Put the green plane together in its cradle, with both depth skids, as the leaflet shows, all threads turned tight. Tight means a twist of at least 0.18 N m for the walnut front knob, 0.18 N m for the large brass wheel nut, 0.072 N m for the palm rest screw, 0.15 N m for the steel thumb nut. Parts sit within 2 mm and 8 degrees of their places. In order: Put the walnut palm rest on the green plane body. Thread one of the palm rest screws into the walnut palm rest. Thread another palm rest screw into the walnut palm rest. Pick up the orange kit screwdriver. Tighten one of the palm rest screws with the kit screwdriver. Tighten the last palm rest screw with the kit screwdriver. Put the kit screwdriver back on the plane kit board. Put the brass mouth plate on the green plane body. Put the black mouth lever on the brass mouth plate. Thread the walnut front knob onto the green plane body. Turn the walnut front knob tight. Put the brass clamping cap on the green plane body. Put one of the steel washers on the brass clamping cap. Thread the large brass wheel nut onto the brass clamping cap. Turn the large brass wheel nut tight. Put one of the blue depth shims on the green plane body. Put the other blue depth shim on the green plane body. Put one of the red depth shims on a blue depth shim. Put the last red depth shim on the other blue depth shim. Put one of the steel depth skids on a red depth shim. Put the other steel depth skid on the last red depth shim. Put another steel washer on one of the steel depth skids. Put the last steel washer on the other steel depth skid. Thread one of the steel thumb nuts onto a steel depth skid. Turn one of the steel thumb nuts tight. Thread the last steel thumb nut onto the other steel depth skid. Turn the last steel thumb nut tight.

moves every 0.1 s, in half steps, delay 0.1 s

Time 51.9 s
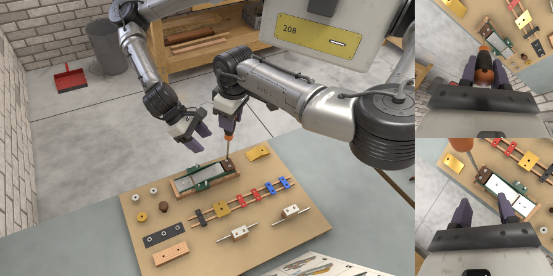C549 R500666392563574477465501406052e442612476 L518640387500600500465500407032e570577327

L500502500500388500500
L500502500500388500500
L500500500500388500500e504512498
L500502500500388500500
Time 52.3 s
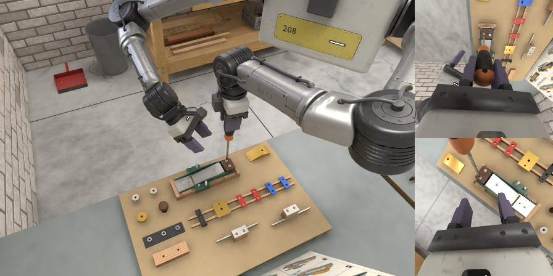C549 R500666392563574477465501406052e442612476 L518640387500600501555500417032e571580326

L500502500500388500500e504514498
L500502500500392500500
L500500500500416500500
L500500500500444500500e502502498
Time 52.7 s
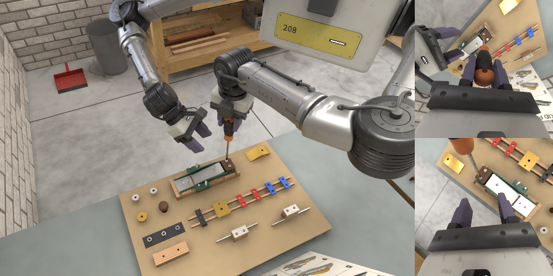C549 R500666392563574477465501406052e442611476 L518640387500600501594500467032e572584326

L500500500500472500500
hold
L500500500500498500500
hold
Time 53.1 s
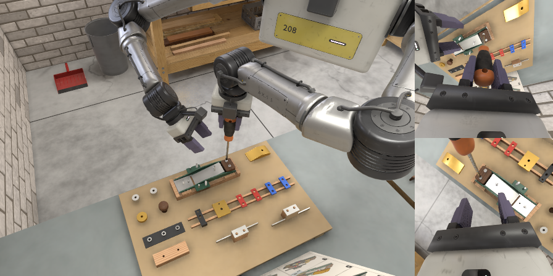C549 R500666392563574477465501406052e442612476 L518641387500600500598500480032e572583326

hold
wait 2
L500506500
L500510500498508500500
L500508502498548500500
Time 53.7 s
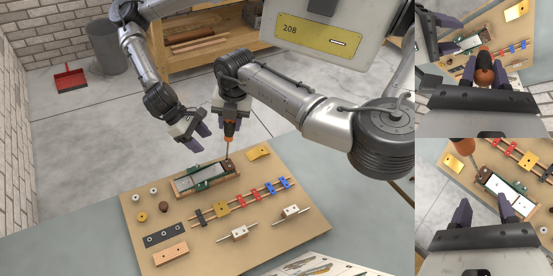C549 R500666392563574477465501406052e442611476 L518641387500600500597500478032e571584326

L500506500500592500500
L500504498500612500500
L500504498500614500500e498484500
L500504500500616500500
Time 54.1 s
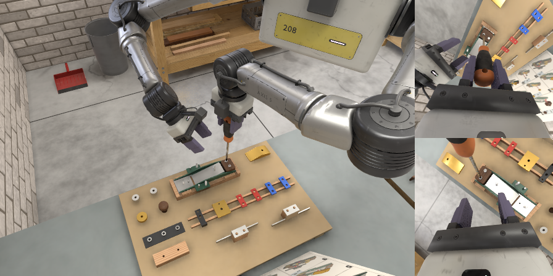C549 R500666392563574477465501406052e442611476 L518642387500600500556500417032e571581326

L500504500500616500500
L500504500500616500500e494484504
L500504500500616500500
L500504500500616500500
